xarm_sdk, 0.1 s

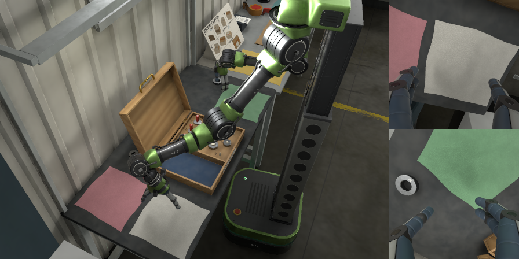R 388 -238 97, 0 1 -100, -61 79 1, 78, tips 0 -48 145, 12 47 147, -12 47 147. L 442 594 105, 0 0 -100, -100 0 0, 126, tips 0 75 145, 12 -74 147, -12 -74 147. Base. Camera 84 1294 1357, 20 -66 -73, -96 -29 0
right.set_servo_cartesian([388.4, -238.0, 96.9, 179.6, 0.4, -142.5])
right.set_gripper_position(523)
right.move_thumb(0.0, -47.7, 145.1)
right.move_index(11.5, 47.0, 146.6)
right.move_middle(-11.5, 47.0, 146.6)
left.set_servo_cartesian([441.9, 593.8, 105.3, 179.9, -0.1, -90.0])
left.set_gripper_position(850)
left.move_thumb(0.0, 75.2, 145.4)
left.move_index(11.5, -74.1, 146.5)
left.move_middle(-11.5, -74.1, 146.5)
base.move(0.0, 0.0, 0.0)

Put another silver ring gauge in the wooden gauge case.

right.set_servo_cartesian([407.5, -291.2, 95.6, 180.1, 0.1, -146.2])
right.move_thumb(0.0, -47.9, 145.1)
right.move_index(11.5, 46.8, 146.6)
right.move_middle(-11.5, 46.4, 146.5)
left.set_servo_cartesian([441.8, 593.8, 105.2, 179.9, -0.1, -90.0])
base.move(-0.1, 0.0, 0.0)
